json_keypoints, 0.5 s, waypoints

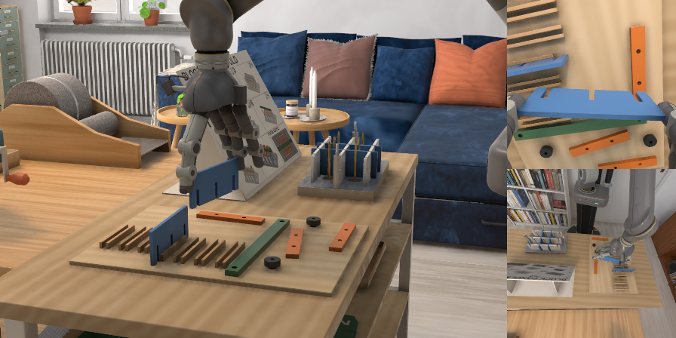R 612 243 910, 0 -1 -100, -11 -99 1, 140, tips 0 -82 177, 30 107 171, 0 81 179, -30 100 174. Camera -26 1428 1264, 41 -87 -26, -90 -43 -1
{"arm": {"points": [611.8, 243.9, 1029.9, 621.3, 322.0, 909.1, 602.9, 163.4, 910.6], "thumb": [0.0, -81.8, 177.3], "index": [30.3, 106.7, 170.9], "middle": [0.0, 81.2, 179.4], "ring": [-30.3, 100.0, 174.5]}}

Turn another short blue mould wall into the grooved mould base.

{"arm": {"points": [612.6, 117.5, 1046.7, 641.2, 182.1, 925.6, 582.9, 49.3, 927.9], "thumb": [0.0, -57.2, 181.5], "index": [30.3, 100.1, 173.8], "middle": [0.0, 39.9, 183.0], "ring": [-30.3, 98.7, 175.3]}}
